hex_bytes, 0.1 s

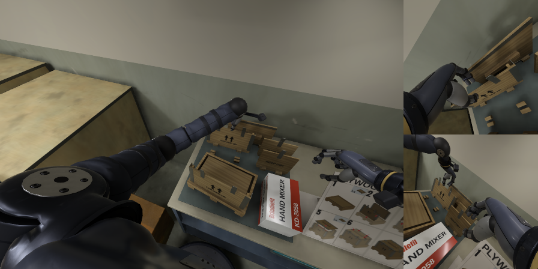R 396 445 248, -22 93 31, -11 -34 93, 32, tips 15 23 125, 24 70 125, 7 70 125, -10 40 66, -21 39 59. L 161 544 549, -10 99 3, -32 0 -95, 29, tips 15 -25 124, 24 -69 126, 7 -69 125, -10 -40 67, -22 -39 60. Base. Camera 734, 0 74 67, 100 0 0

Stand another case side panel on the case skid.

800800800800800800A9C800800800800800800800800800800800800800800800804800833800800800BEE7FE7CB8007F683A7F98008367FF800800800800800800800800800
